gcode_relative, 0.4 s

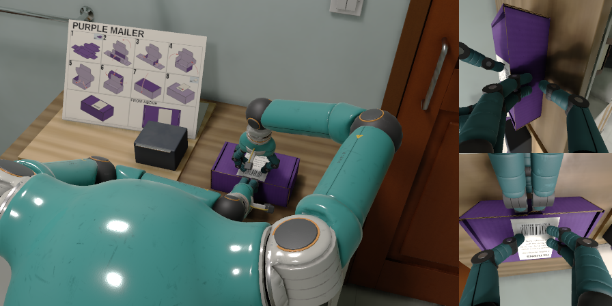R 572 -69 87, 31 7 -95, 1 100 8, 35, tips 0 -27 145, 12 25 147, -12 25 146. L 514 -72 39, 84 -4 -55, -55 3 -84, 10, tips 0 14 145, 12 -13 146, -12 -13 147. Base. Camera -446 -235 995, 75 17 -64, 26 -97 4

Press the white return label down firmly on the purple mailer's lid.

T1 G91 G1 X34.6 Y-0.9 Z9.9 A0.0 B0.0 C0.0 S34.8
T2 G91 G1 X0.0 Y0.0 Z0.0 A0.0 B0.0 C0.0 S10.0
M100 (base) 0.3 0.0 0.0
